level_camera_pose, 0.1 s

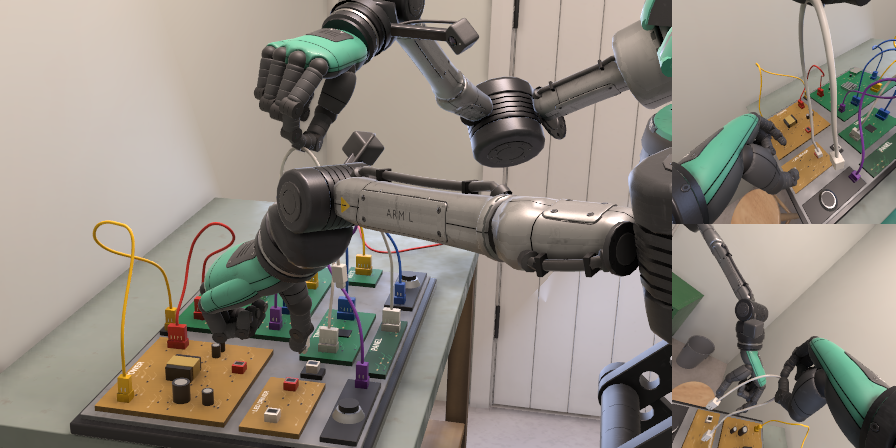R -39 231 884, -34 87 -35, -37 -47 -80, 0, tips 17 38 107, 19 51 108, 6 45 64, -10 43 57, -22 42 52. L -62 398 844, 15 93 34, 90 1 -44, 26, tips 15 -18 124, 15 -75 125, 7 -43 74, -10 -40 66, -21 -39 59. Base. Camera 514, 0 32 95, 100 0 0
R490558471466587465463453420000t500500500i500500500m500500500r500500500l500500500 L485599461515593534590501456026t500500500i500500500m500500500r500500500l500500500 B500500500

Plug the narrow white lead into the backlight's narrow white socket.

R490558471466587464463453420000t500504498i500496498m500499502r500499501l501499501 L484601461515593533590501456027i499500500
